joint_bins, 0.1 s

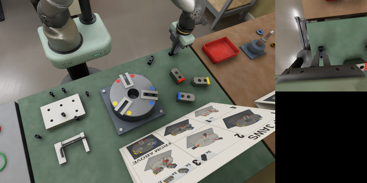R joints -44 30 16 98 -10 53 -25, 334 438 28, -1 0 -100, 100 -2 -1, 11. Torso joints 430. Base. Camera 692 3 618, -36 27 -89, 45 89 9

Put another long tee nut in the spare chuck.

128 126 128 128 128 129 129 1 128 128 128 128
